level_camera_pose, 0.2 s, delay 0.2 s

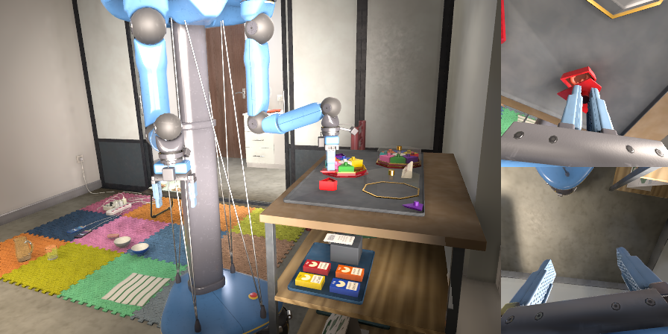R -235 350 1001, 0 100 0, 99 0 -10, 94. L 287 351 1335, 0 100 0, -10 0 -99, 13. Base. Camera 1268, -1 25 97, 100 5 0
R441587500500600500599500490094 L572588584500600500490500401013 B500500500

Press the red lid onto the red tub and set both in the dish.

L572588584500600500482500402000
